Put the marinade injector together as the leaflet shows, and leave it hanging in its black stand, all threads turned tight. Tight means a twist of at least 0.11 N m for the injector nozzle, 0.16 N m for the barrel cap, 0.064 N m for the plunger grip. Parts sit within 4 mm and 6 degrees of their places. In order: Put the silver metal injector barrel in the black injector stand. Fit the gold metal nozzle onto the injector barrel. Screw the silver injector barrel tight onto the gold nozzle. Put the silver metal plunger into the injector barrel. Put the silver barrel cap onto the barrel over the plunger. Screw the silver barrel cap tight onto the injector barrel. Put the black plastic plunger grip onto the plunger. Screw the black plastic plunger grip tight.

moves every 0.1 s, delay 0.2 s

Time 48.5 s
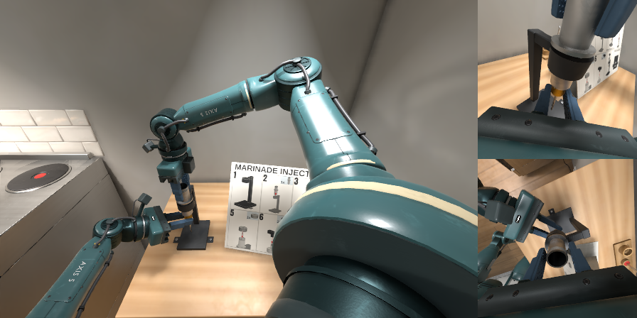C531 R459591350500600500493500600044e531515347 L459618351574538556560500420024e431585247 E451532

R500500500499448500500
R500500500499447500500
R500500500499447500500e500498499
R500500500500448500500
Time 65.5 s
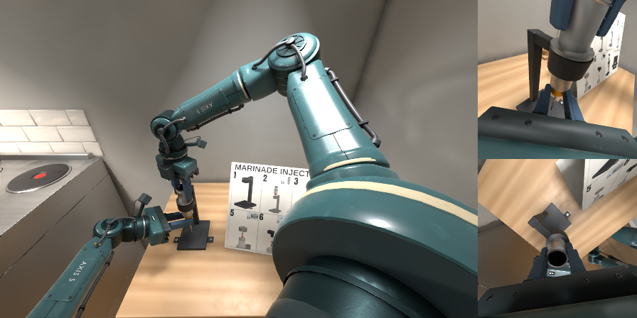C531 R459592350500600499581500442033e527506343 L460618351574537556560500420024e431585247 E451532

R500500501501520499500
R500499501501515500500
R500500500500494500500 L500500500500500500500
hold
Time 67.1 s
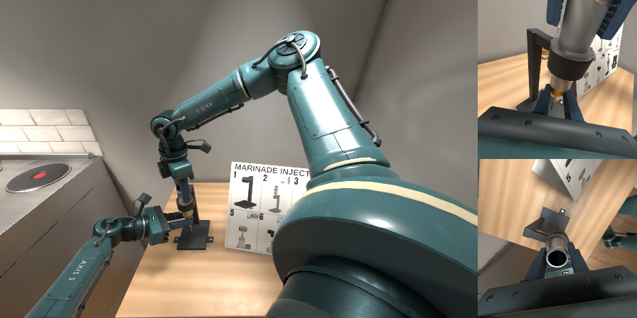C531 R459592350500600499559500419044e527506342 L460618351574538555560500420024e431584247 E451532

hold
hold
hold
R501482500 L487493491
R504465503501498499478e512491496 L475485482501500499505
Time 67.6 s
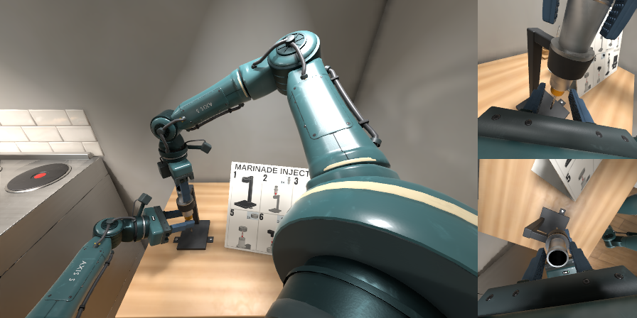C531 R459592350500600499558500419046e527506342 L459618351574538556560500420046e432584247 E451532

R516461511503491497500 L472472480502500497500
R531468521504485495500 L477459485504500494500
R541474528505481494500 L481451490506500492500
R544479529506480494500 L483449491506500491500
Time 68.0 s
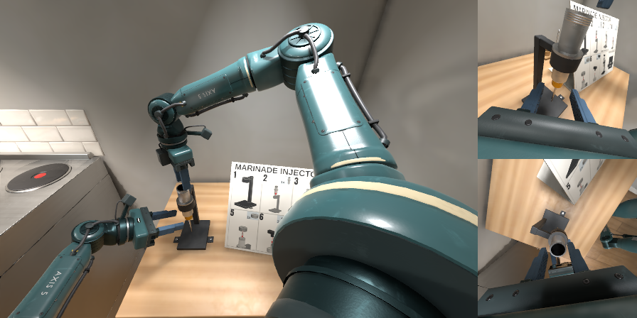C531 R462581352502600502563500422035e532503341 L452611345575535556560500420051e424587240 E451532

R545484530507479494500e539506498 L484449492506500491500
R546488532508478495500e541512499 L485451493506500492500
R547493533508478495500e542516498 L488458495506500493500
R546497533508479496500e543522497 L491466496505500494500
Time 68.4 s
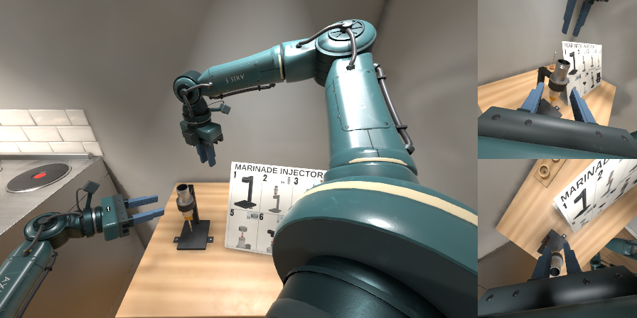C531 R483570366508599514585501447024e553504340 L443587340578519559561500420051e415586235 E451532

R546499533509479496500 L493476497503500495500
R546500533509479497500 L495484498502500497500
R543501532509480498500 L497493499
R541503530509480499500 L499498500
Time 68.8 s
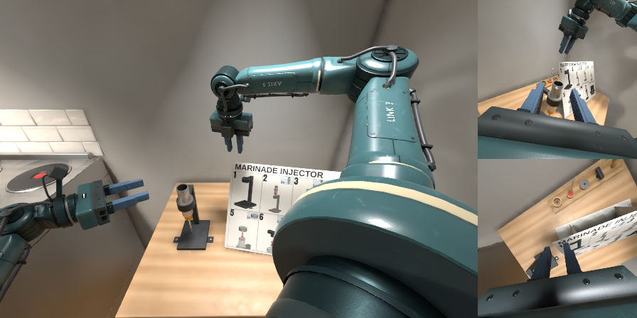C531 R500569379507596527596501472024e567512338 L439575338579510560561500420051e414585234 E451532

R533508526508481499500
R525515522507483500500e508591496 Le500500500
R523520520507484501500e503573489
R528527520508483501500e505564479
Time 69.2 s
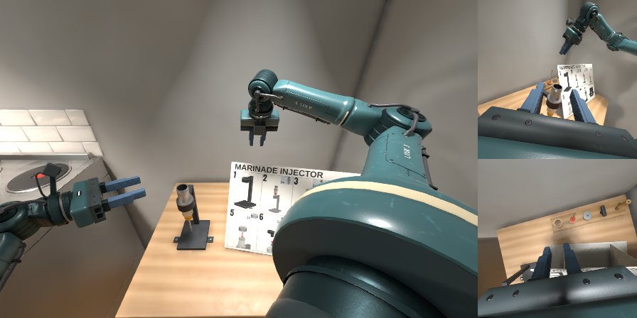C531 R517570391498592539600501502024e582541336 L438573338579509560561500420051e413584234 E451532

R529534521510480502500e506559472
R527541521510479503500
R525543519509480503500
R522539516508482503500
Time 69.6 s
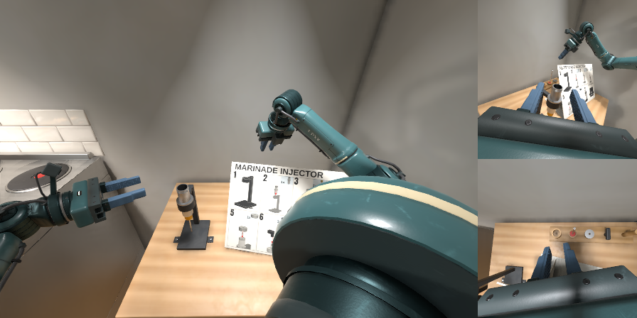C531 R528581400484587547596502529024e584571329 L439573338579509560561500420051e413584234 E451532

R519535513508484503500
R514528511506487502500
R510521508504490501500
R506513505503493501500
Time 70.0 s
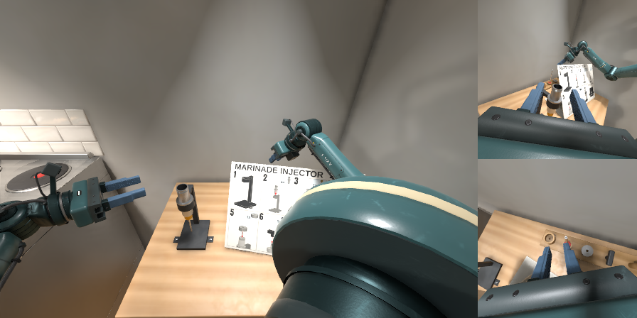C531 R538598407466580550584502554024e585585317 L439572338579509560561500420051e413584234 E451532

R504508503
R502504501501499500500
R501501500
hold
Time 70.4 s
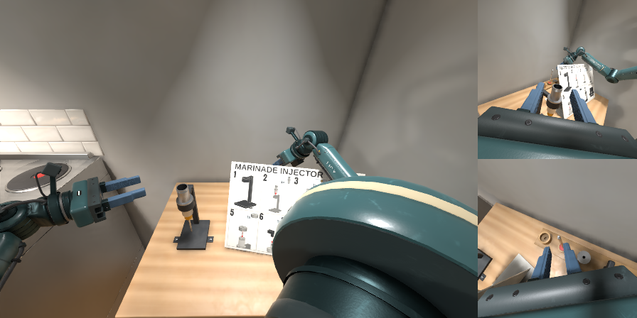C531 R541605410460577550578500563024e585587315 L439572338579509560561500420051e413584234 E451532

hold
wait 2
Re510488500
Re517478499
Re518475500
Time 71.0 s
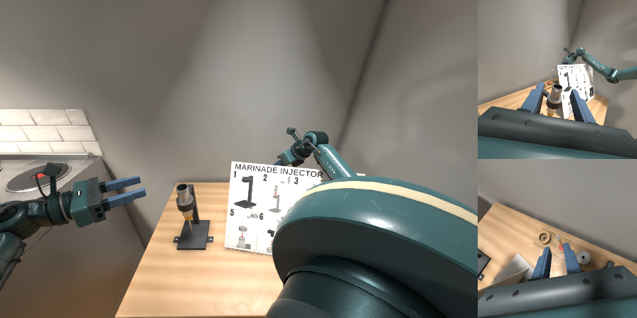C531 R542605410460577550578500563024e585587315 L439572338579509560561500420051e413584234 E451532

Re516476500
Re514476501
R501500500e512476501
Re510476502
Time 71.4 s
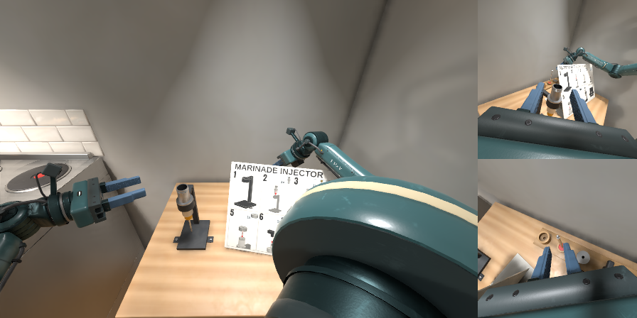C531 R542605410460577550578500563024e592578314 L439573338579509560561500420051e413584234 E451532

Re509476502
Re507478502
hold
hold
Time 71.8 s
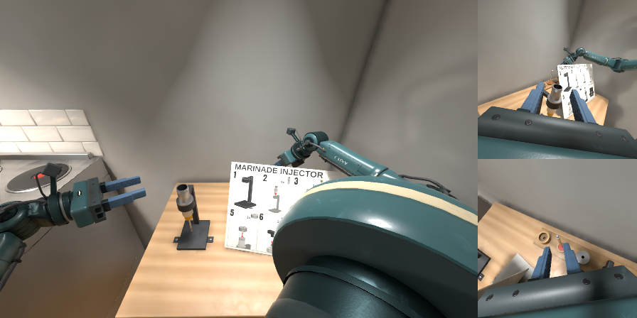C531 R542605410460577550578500563024e598565315 L439573338579509560561500420051e413584234 E451532

hold
hold
R497509506
R494518512499499500500e491503512
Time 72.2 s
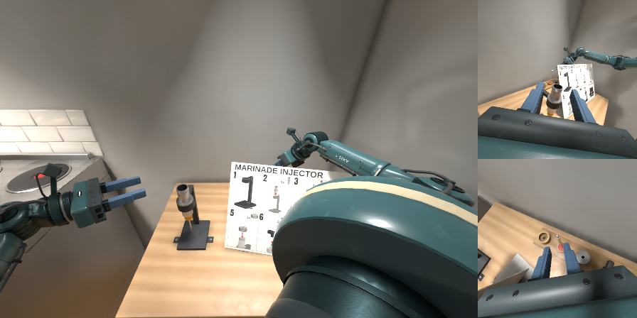C531 R542605410460577550578500563024e598565315 L439573338579509560561500420051e413584234 E451532

R492520514
R492517512 L500500500
R494513508
R496509506
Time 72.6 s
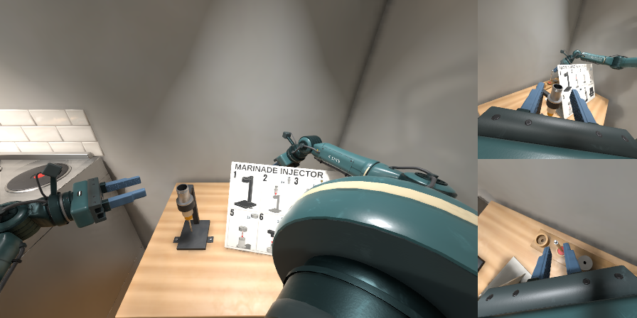C531 R538613415459577549577500564024e594564321 L439573338579509560561500420051e413584234 E451532

R498505504
R499502501
hold
R500500499500500500476
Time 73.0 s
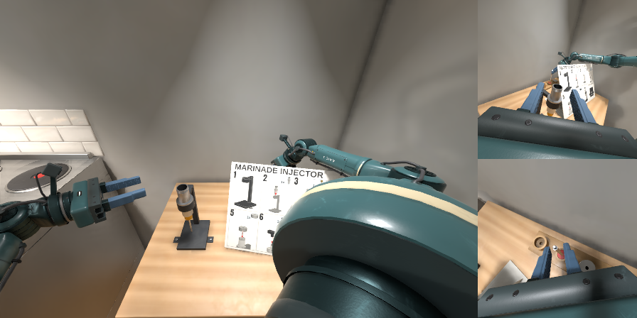C531 R537615417459577549577500564024e592563323 L439573338579509560561500420051e413584234 E451532

hold
hold
hold
hold
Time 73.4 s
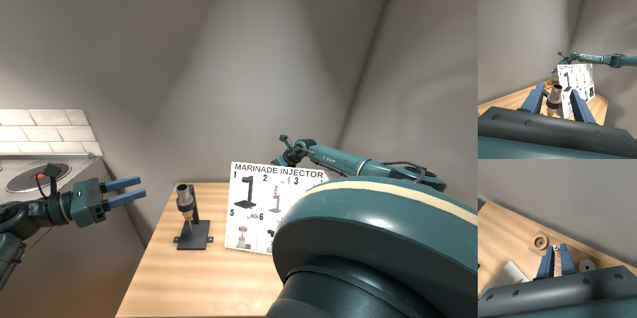C531 R537615417459577549577500564008e593563323 L439573338579509560561500420051e413584234 E451532

hold
hold
hold
R500484500
R499468500
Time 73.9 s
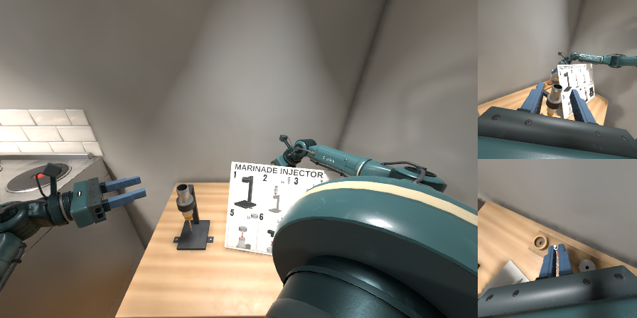C531 R537615417459577549577500564007e593563323 L439573338579509560561500420051e413584234 E451532

R494457496500501500500
R489452491
R486449488500502500500
R484448487
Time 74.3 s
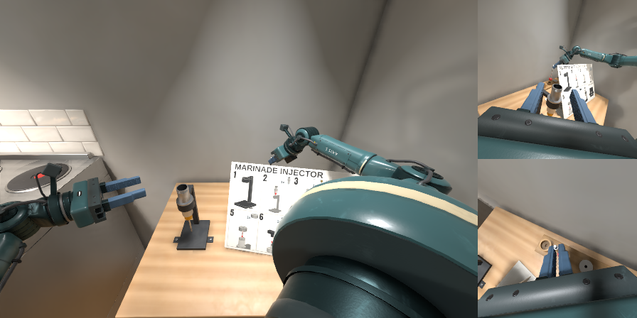C531 R535599415460577549578500563007e594562322 L439573338579509560561500420051e413584234 E451532

R483448486500501500500
R482448486500502500500
R482448486
R482448486500502500500
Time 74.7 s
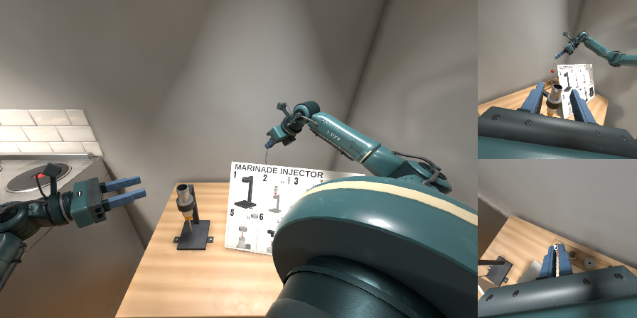C531 R528576409461577551580500561007e592559325 L439573338579509560561500420051e413584234 E451532

R480450484
R477453481500502500500
R472459477501502500500
R467467473501502500500
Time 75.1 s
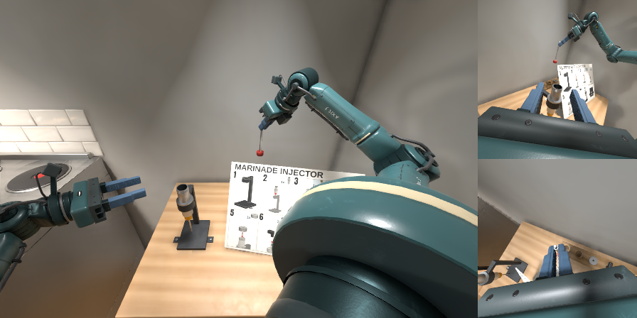C531 R521557403462577551581500559007e589554329 L439573338579509560561500420051e413584234 E451532

R462481468500502500500
R459492465
R458498464500501500500
R458500464500502500500
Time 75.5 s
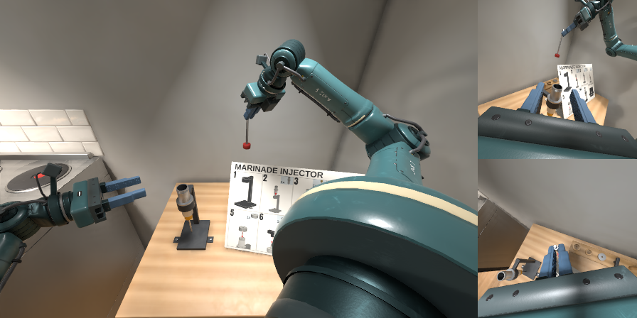C531 R504545388464577553583500556007e583542335 L439573338579509560561500420051e413584234 E451532

R458501464e479474512
R458501463500501500500
R457502463500502500500
R458502464500502501500
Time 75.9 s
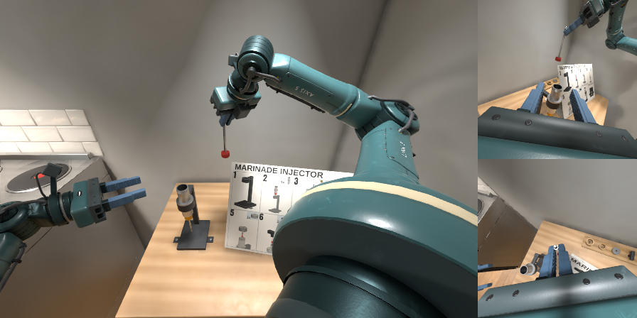C531 R485546372466577554584499554007e574531340 L439573338579509560561500420051e413584234 E451532

R458504465499502501500
R460506466e458472506
R466508470500501500500e461480505
R473510477
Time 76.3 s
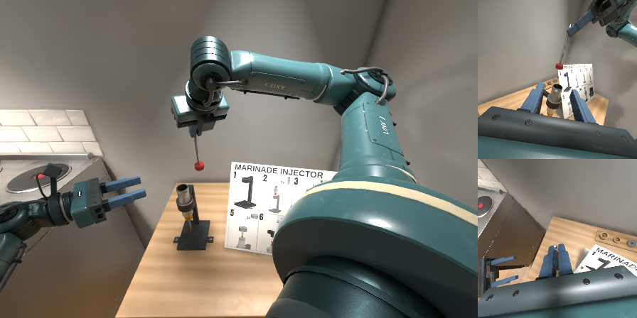C531 R469547358467577555586500552007e562519343 L439573338579509560561500420051e413584234 E451532

R485512487
R495513496
R500509500500500500500
hold
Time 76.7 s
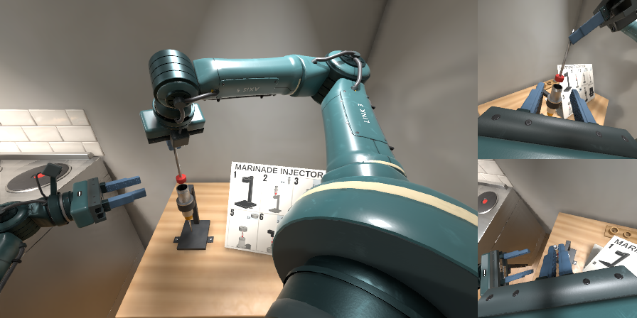C531 R460552350467577555586500551007e549513345 L439573338579509560561500420051e413584234 E451532

hold
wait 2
R500501499
R500502499
R499504499
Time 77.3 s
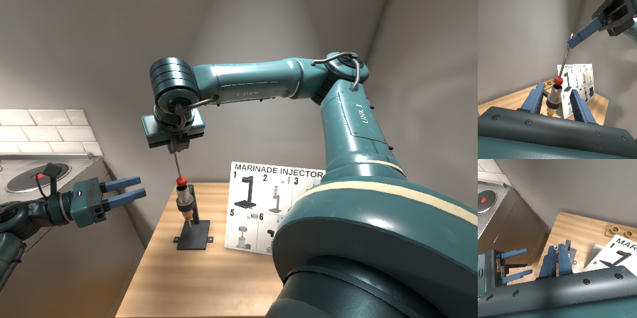C531 R460553350467577555586500551007e549513345 L439573338579509560561500420051e413584234 E451532

R499505499
R500505499
R500504500
R500504501
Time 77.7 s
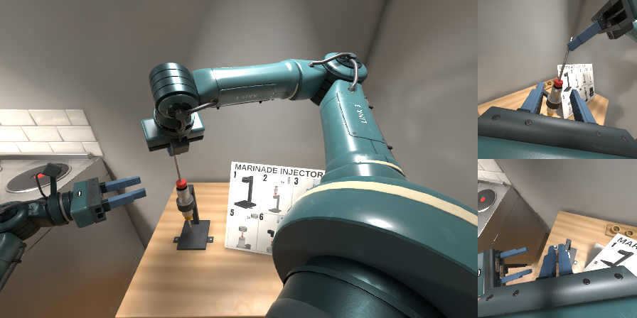C531 R459555349467577555586500551007e548513345 L439573338579509560561500420051e413584234 E451532

R500504500
R501504500
hold
hold
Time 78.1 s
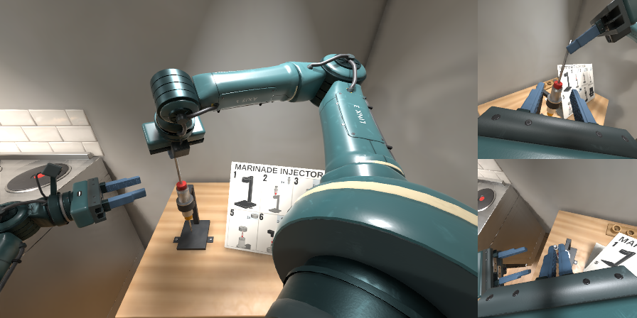C531 R460557350467577555586500551007e548514345 L439573338579509560561500420051e413584234 E451532

hold
R500513500e498498499
R500526500e497499500
R500534500e495499500
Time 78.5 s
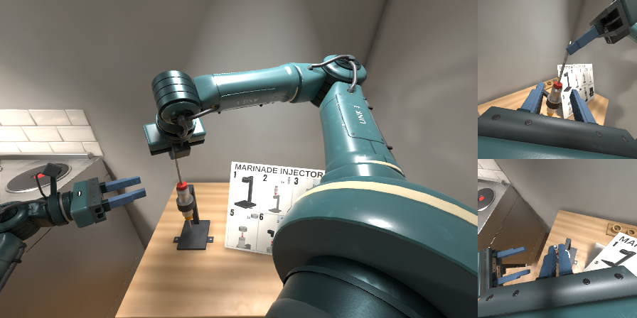C531 R460558350467577555586500551007e548514345 L439573338579509560561500420051e413584234 E451532

R500536500e493500501
R500534500e492500501
R500529500e491499501
R501522499e493500501
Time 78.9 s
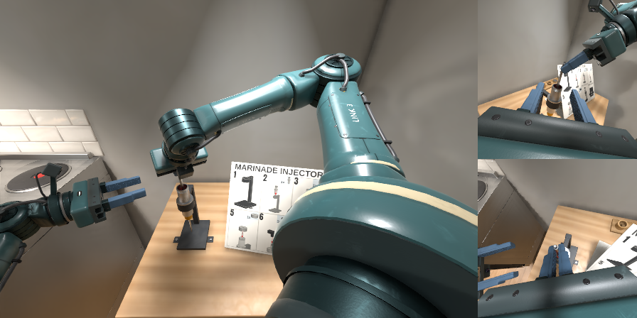C531 R459574350467577555586500551007e545514346 L439573338579509560561500420051e413584234 E451532

R501515499
R500510500
R500506500
R500503500
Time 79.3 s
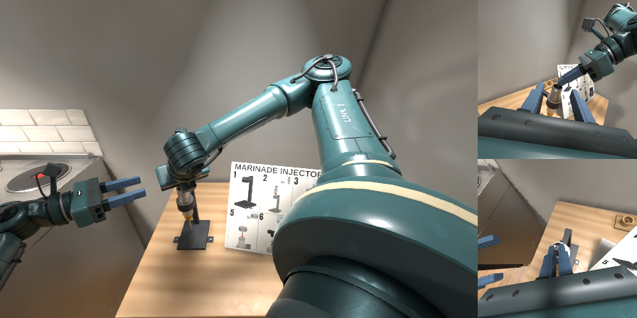C531 R460581349467577555586500551007e543514346 L439573338579509560561500420051e413584234 E451532

hold
hold
R500500500500500500518
hold
hold
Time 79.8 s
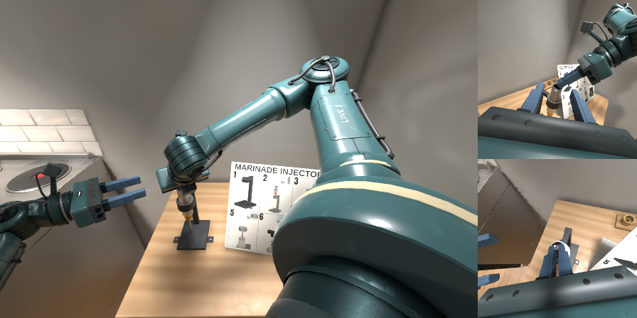C531 R459583349467577555586500551007e543514346 L439573338579509560561500420051e413584234 E451532

hold
hold
hold
Re498494498
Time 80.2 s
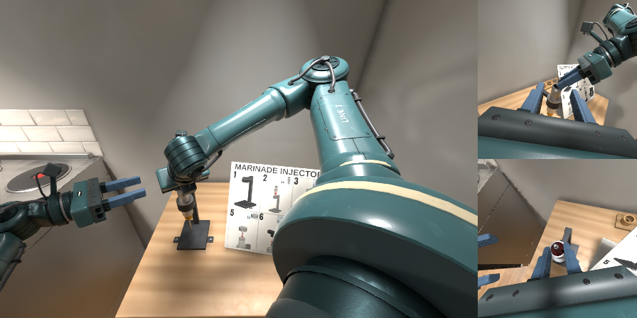C531 R459583349467577555586500551025e543514346 L439573338579509560561500420051e413584234 E451532

Re495484493
Re493475489
Re491472486
R500499500e489472485
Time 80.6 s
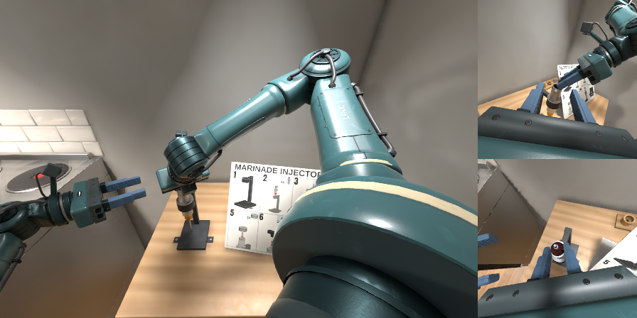C531 R459583350467577555586500551025e541508344 L439573338579509560561500420051e413584234 E451532

Re488473484
Re492482488
hold
hold
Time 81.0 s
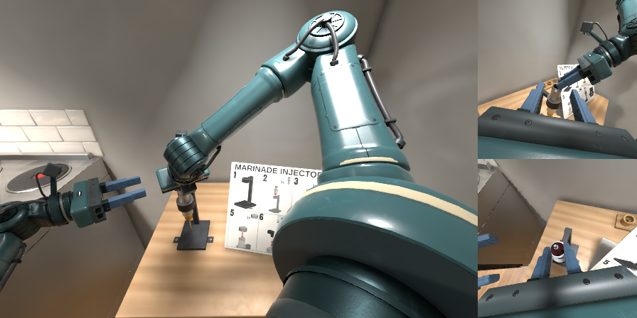C531 R459583350467577555586500551025e537498338 L439573338579509560561500420051e413584234 E451532

R500500501
hold
R500499500500501500535
R500487500e509502501
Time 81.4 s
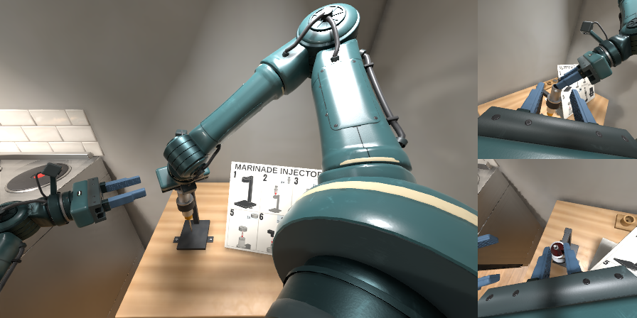C531 R459582350467577555586500551025e537498338 L439573338579509560561500420051e413584234 E451532

R500473500e520506503
R501469500e521507503
R500474500e515502501
R499481500e508498498
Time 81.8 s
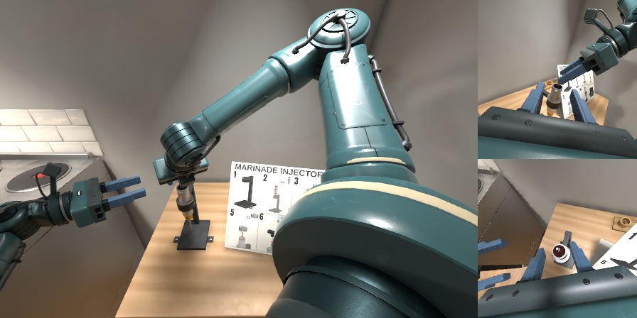C531 R460573350468577555586500550057e543500338 L439573338579509560561500420051e413584234 E451532

R499488500e505497498
R500494500e503498498
Re501499499
hold
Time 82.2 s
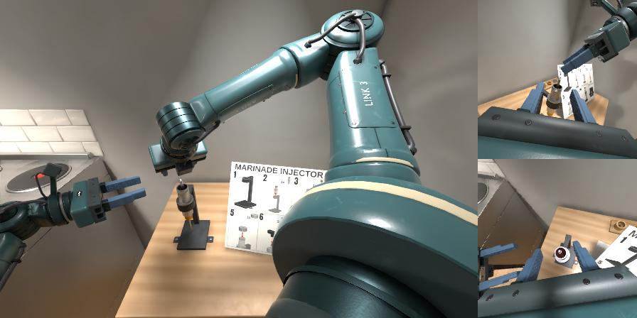C531 R459568350467577555586500551060e545499338 L439573338579509560561500420051e413584234 E451532

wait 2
R501500501
R503500504
R505498509500501499500e505498498
R508497515501502498500e506497497
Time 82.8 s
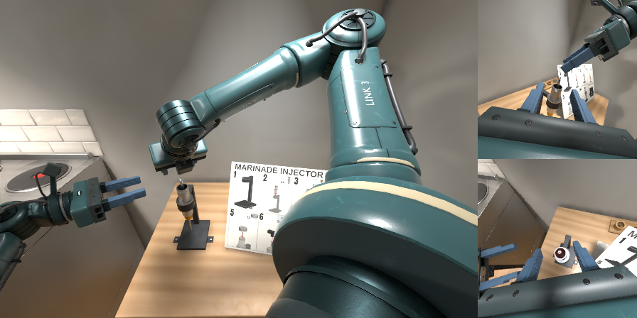C531 R460567350468577555586500550060e546499338 L439573338579509560561500420051e413584234 E451532

R511496519501503497500e509497496
R516496523501503497500e513499496
R520495527501504496500e515499496
R524494531501505496500e517499495
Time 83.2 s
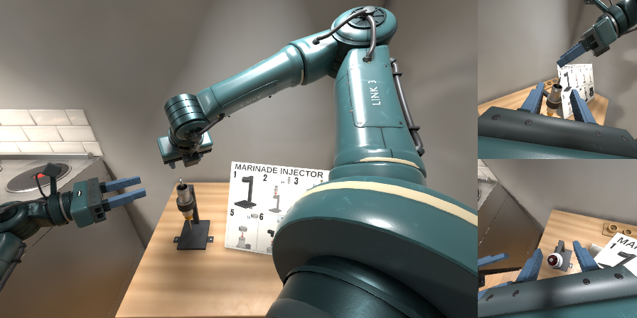C531 R465566358473577557588496547060e550498336 L439573338579509560561500420051e413584234 E451532

R528494534500505495500e519499493
R533494536499505495500e521500493
R537495536498505496500e523502492
R541496536498505496500e524503492
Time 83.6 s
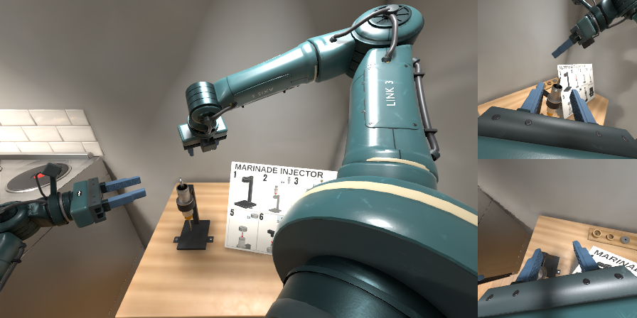C531 R475564371481578559590491542060e556498334 L439573338579509560561500420051e413584234 E451532

R545498536497505496500e524506492
R549501535496505497500e525508492
R551504533495504497500e525510491
R553508530494503498500e524512492
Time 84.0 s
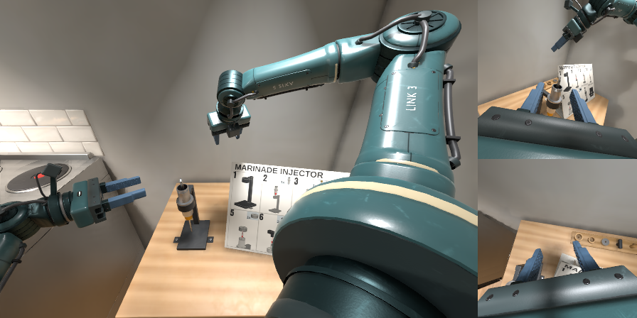C531 R493562387489582557593488536060e567500331 L439573338579509560561500420051e413584234 E451532

R553512527494502499500e524514492
R553516524494501500500e522516493
R552521520493500500500
R550526517492499501500
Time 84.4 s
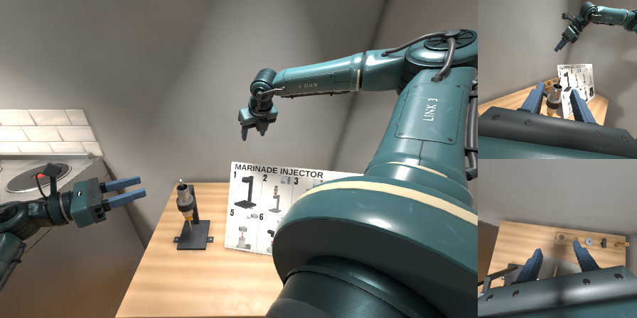C531 R516566400492587550594489534060e578506328 L439573338579509560561500420051e413584234 E451532

R546529513493498501500e517522497
R542532510493496502500e515524498
R537535508493494502500e512525500
R533538506494494502500e510524500
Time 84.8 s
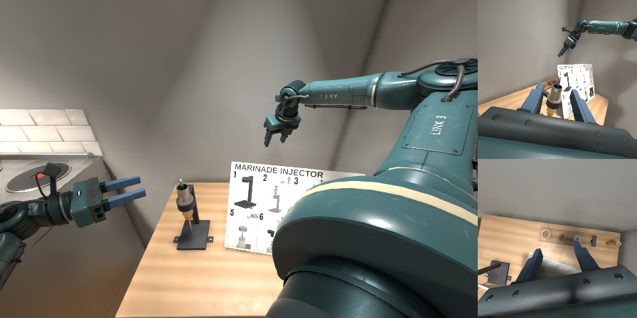C531 R537578406489591539593495537060e586515325 L439573338579509560561500420051e413584234 E451532

R528538504495493502500e507522501
R523538502496492502500e505523502
R519537502497491502500e503522503
R515535502498490502500e501521504
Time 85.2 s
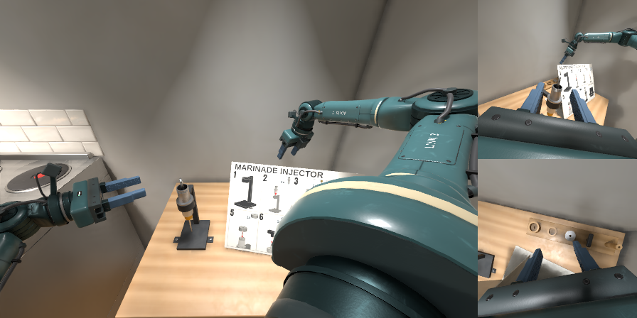C531 R552596409481594529588503548060e591528326 L439573338579509560561500420051e413584234 E451532

R512533501498490501500e499520505
R509530501499490500500e497517506
R507527502500490500500e496515507
R506524503501491500500e496513506
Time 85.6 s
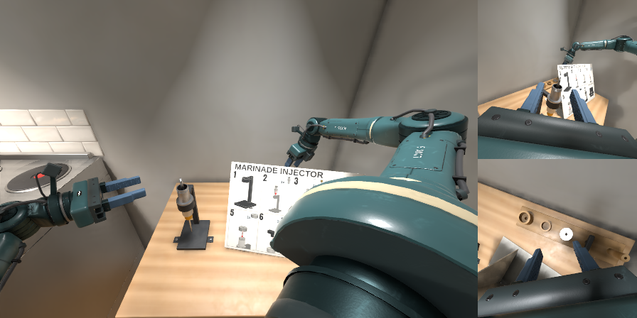C531 R557611410476594523580506560060e591536328 L439573338579509560561500420051e413584234 E451532

R504520503501491500500e495511507
R503518503501491499500e494509507
R503515504502492499500e495507506
R503512504502493499500e495506506
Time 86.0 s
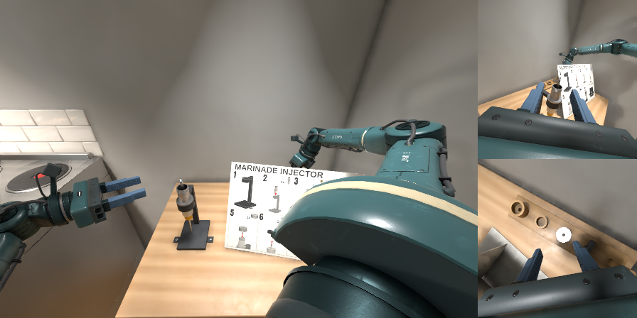C531 R559620411473594520571505571060e588541331 L439573338579509560561500420051e413584234 E451532

R503509503502493499500e496505505
R501507503502494499500e495504503
R501506503501496499500e496503503
R501504503501497499500e496503502
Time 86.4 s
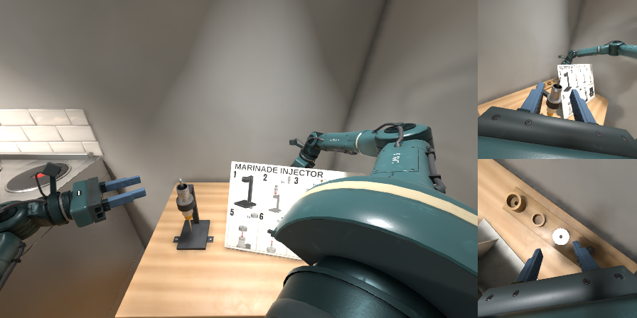C531 R560624412472594520564502577060e587543333 L439572338579509560561500420051e413584234 E451532

R501503502501498499500e498502501
hold
R500500500500499500500
hold
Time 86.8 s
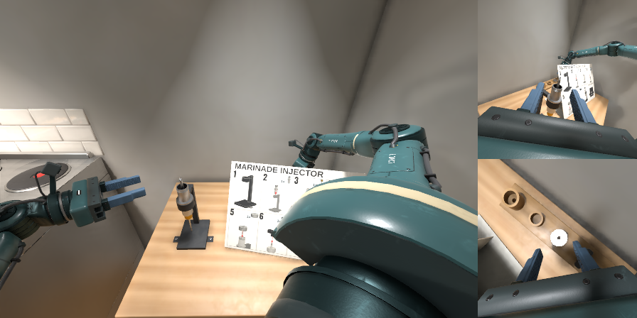C531 R560625413473594521560500580060e585544334 L439572338579509560561500420051e413584234 E451532

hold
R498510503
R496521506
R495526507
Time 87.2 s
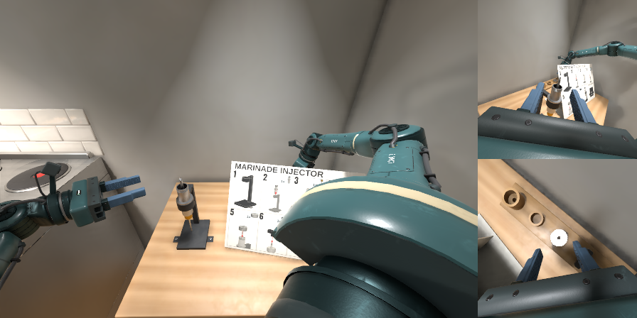C531 R560625414472594520560500580060e585544334 L439572338579509560561500420051e413584234 E451532

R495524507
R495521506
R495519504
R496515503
